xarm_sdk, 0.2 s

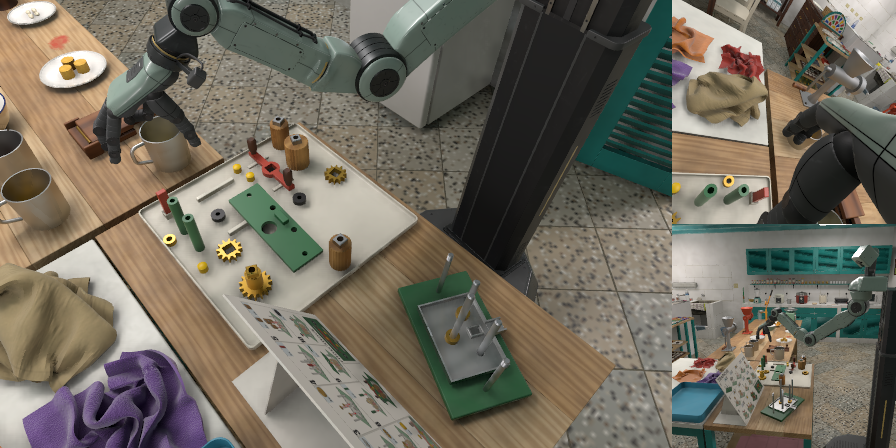R 789 -202 258, 0 0 -100, 93 -38 0, 115, tips 20 -13 147, 31 125 149, 8 126 149, -13 48 80. Base. Camera 885 490 823, -36 -50 -79, -81 58 0
arm.set_servo_cartesian([789.2, -202.3, 257.5, -179.8, 0.1, 67.9])
arm.set_gripper_position(850)
arm.move_thumb(20.0, -12.7, 147.0)
arm.move_index(30.8, 125.2, 149.0)
arm.move_middle(7.8, 125.9, 149.4)
arm.move_ring(-13.3, 48.2, 79.7)
base.move(0.0, 0.0, 0.0)

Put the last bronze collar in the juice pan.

arm.set_servo_cartesian([789.2, -201.8, 237.8, -179.8, 0.1, 67.9])
arm.move_thumb(20.3, -12.0, 147.6)
arm.move_index(30.9, 125.3, 149.0)
arm.move_middle(7.8, 126.1, 149.4)
arm.move_ring(-13.3, 48.3, 79.3)
base.move(-0.1, 0.0, 0.0)
